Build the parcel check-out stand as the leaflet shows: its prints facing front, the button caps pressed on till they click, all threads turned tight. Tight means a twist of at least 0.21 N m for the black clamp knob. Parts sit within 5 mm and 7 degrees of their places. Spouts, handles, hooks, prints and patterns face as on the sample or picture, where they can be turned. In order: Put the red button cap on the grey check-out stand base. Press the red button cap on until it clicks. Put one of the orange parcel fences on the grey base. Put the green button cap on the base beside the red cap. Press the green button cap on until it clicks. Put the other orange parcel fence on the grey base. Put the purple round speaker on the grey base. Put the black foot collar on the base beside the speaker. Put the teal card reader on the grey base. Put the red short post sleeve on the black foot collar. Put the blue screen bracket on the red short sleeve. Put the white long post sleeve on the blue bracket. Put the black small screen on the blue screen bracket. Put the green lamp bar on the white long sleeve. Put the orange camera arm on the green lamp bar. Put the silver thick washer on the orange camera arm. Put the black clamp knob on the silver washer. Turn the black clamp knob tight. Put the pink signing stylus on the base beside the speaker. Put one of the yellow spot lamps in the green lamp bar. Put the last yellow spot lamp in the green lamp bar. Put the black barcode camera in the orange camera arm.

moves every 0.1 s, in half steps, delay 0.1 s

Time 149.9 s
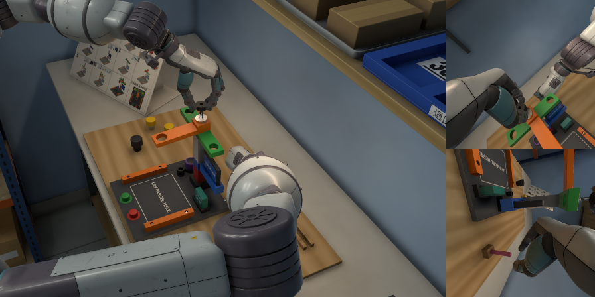C540 R534734507554565554430499571013t522534654i523581654m508554593e519641362 L493684515505600502402505479022t521464653i530424655m506422655e359638555

L500512500
L500512500
L500512500
L500512500
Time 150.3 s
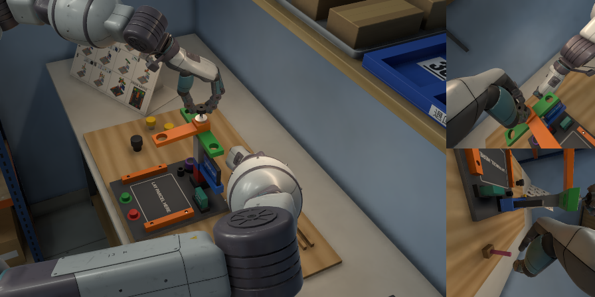C540 R534733507554565554430499571013t522534654i523581654m508554593e519641362 L493686515505600502402505479022t521464653i530424655m506422655e359639555

L500512500
L500512500
L500510500
L500508500
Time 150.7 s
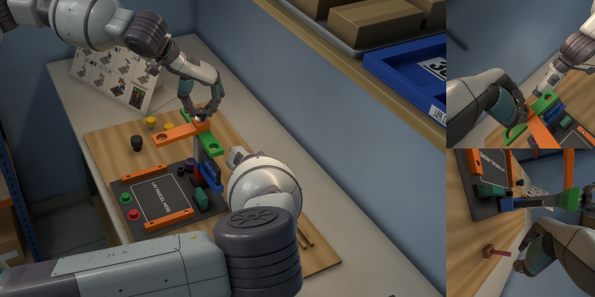C540 R534734507554565554430499571013t522534653i523581654m508554593e519641362 L493689515505600502402505479022t521464653i530424655m506422655e359640555

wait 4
Lt501490498i500505499m501505498
Lt500497500i500502500m500501500
Lt500501500i500499500m500499500
hold
Lt500501500i500499500m500499500
Li500499500m500499500
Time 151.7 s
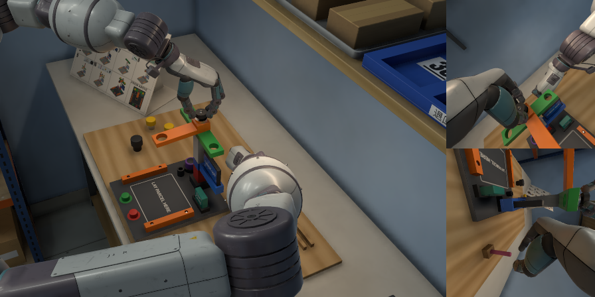C540 R534734507554565554430499571013t522534653i523581654m508554593e519641362 L493690515505600502402505479025t521467654i530422655m506420655e359640555

Lt500503500i500496500m500496500
Lt500507499i500491499m500492499
Lt500509499i500489499m500490499
Lt500510500i500488500m500490500
Lt500506500
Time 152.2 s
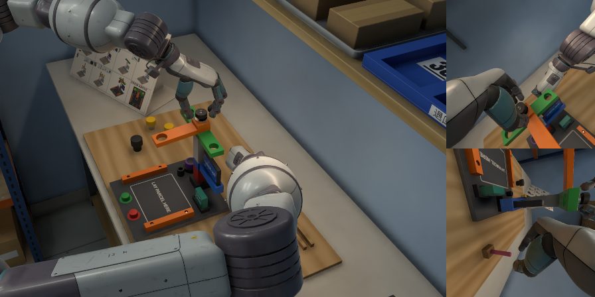C540 R534733507554565554430499571013t522534654i523581654m508554593e519641362 L493690516505600502402505479042t521474653i530413654m506412654e359640555

Lt500502500
Li500499500m500499500
hold
L502500501500500503500
L509502507498500506500
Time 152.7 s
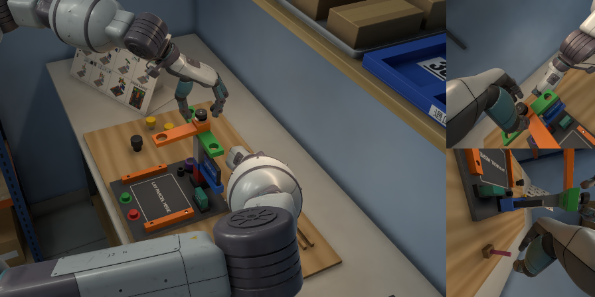C540 R534733507554565554430499571013t522534654i523581654m508554593e519641362 L493690516505600502402505479050t521478653i530407654m506407655e359640555

L519504515498500509500
L525504530e520490498
L529502541e518490497
L538500535500500500500
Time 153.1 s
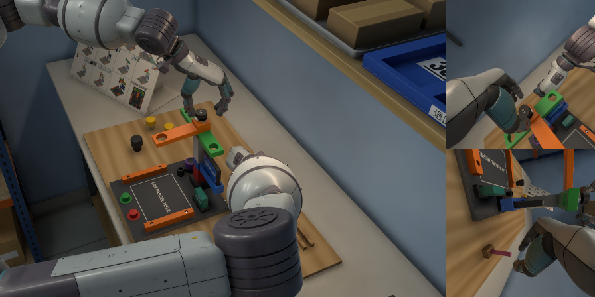C540 R534733507554565554430499571013t522534654i523581654m508554593e519641362 L497691520500600501402500479055t522482653i530407654m506407655e363639555

L546502516t500494500
L552502490t502492500
L545500466
L517500450t506494500
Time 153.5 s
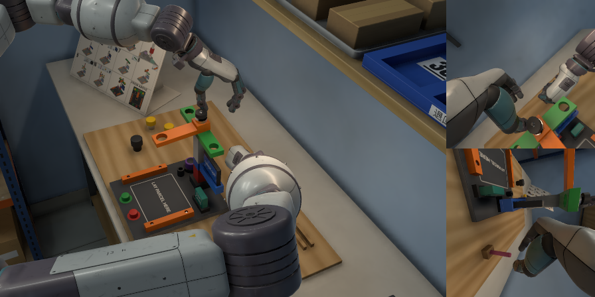C540 R534734508554565554430499571013t522534654i523581654m508554593e519641363 L506691522500600500402500479050t516477653i530407654m506407655e370638554

L485500448t506498500
L460500463t505502501e478494503
L449500487t503505501
L450500514t501506501
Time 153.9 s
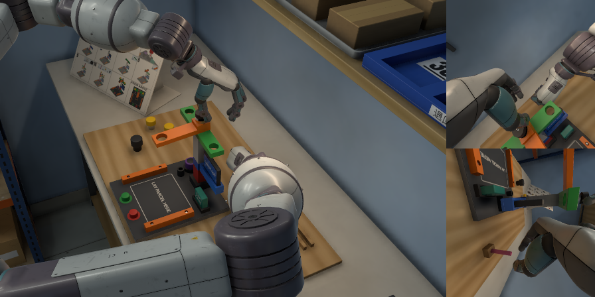C540 R534733507554565554430499571013t522534654i523581654m508554593e519641362 L503691513500600501402500479043t525471653i530407654m506407655e373637554

L464502535t498507501
L488502547t494507500
L510504549t491503500
L531504538t490497499
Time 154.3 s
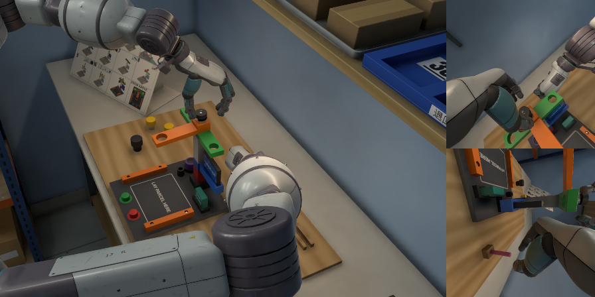C540 R533733507554565554430499571013t522534653i523581654m508554593e519641362 L497691520500600501402501479057t527484654i530407654m506407655e364639555

L546502519t493493499
L552500490t496491499e550484491
L545500466t500491499
L516498451t504492500
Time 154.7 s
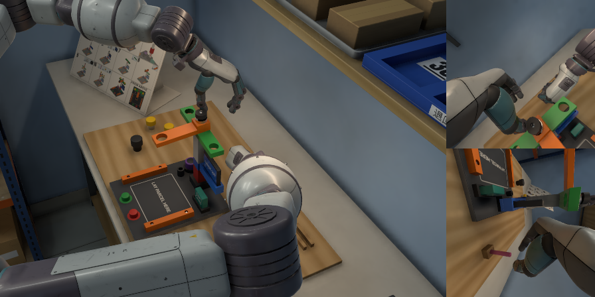C540 R534734508554565554430499571013t522534653i523581654m508554593e519641362 L506691522500600500402500479052t514479653i530407654m506407655e370638554

L485498448t507497501
L460500463t507501501
L449502487t506506501
L450502514t502509501
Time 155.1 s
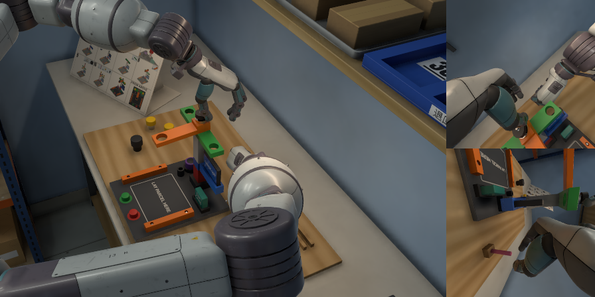C540 R534734507554565554430499571013t522534654i523581654m508554593e519641362 L504691513500600501402501479040t523467652i530407654m506407655e373637554

L461502536t498511501
L484502549t493510501e469502504
L510502551t490505500
L533502539t491499500
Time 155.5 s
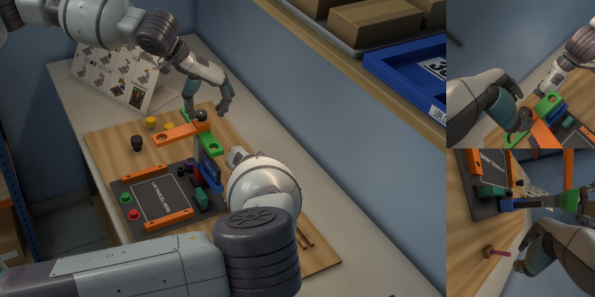C540 R533733507554565554430499571013t522534653i523581654m508554593e519641362 L497691520500600501402501478056t526484654i530407654m506407655e364639555

L548502517t494495499
L550502489t497493500
L542500467t500494500
L516498451t504494500e528488494
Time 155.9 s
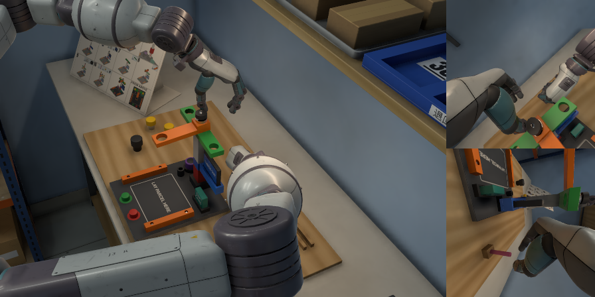C540 R534734507554565554430499571013t522534654i523581654m508554593e519641362 L506691522500600500402500479053t514480653i530407654m506407655e370638554

L485500448t507497500e501490498
L460500463t508502501e478496503
L447504486t506506501
L442502512t502510501
